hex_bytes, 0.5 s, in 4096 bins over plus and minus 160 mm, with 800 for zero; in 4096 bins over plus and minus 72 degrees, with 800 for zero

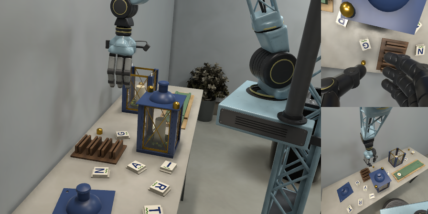R -127 387 1187, -1 100 -6, -8 -6 -100, 31, tips 0 -28 176, 30 26 178, 0 26 178, -30 26 178. Camera 651, 3 38 92, 100 -7 0

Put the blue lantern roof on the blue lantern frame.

796CE885B82B80D7BBBEC8007B47F480083E80180083F8018008457FA
